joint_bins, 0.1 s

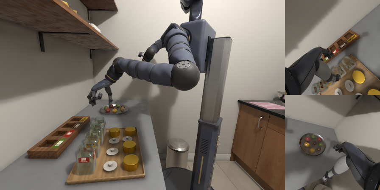R joints 104 3 -109 113 60 -82 116, 434 72 305, 0 0 -100, 100 0 0, 96, tips 15 -12 123, 21 106 124, 4 106 125, -13 107 122, -28 104 102. L joints -46 42 40 130 32 -70 42, 311 503 203, 0 -1 -100, -81 -59 1, 69, tips 15 -5 124, 24 -88 126, 6 -90 125, -10 -40 66, -21 -39 60. Torso joints 883. Base. Camera -249 866 395, 61 -76 -22, -78 -63 2

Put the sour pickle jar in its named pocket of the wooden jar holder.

128 128 128 128 128 128 128 255 128 128 128 128 128 128 128 128 128 128 128 128 128 128 128 138 121 121 122 109 117 147 166 128 132 128 128 126 128 128 127 128 128 128 130 128 129 129 128 128 128 128
